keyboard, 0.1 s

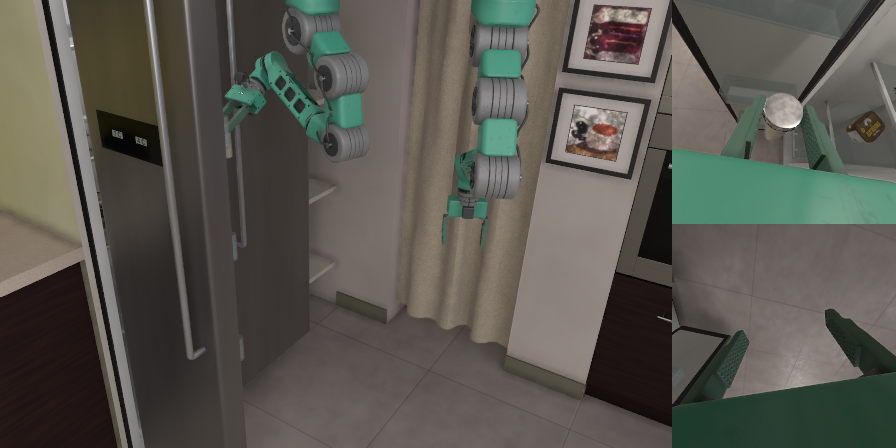R 401 813 1571, 1 100 -1, 100 -1 -9, 104. L -316 474 1586, -55 57 -60, -74 0 67, 46. Base. Camera 1683, 1 44 90, 100 -2 0

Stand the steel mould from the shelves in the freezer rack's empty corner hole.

L> x9 B -7 3 0.0
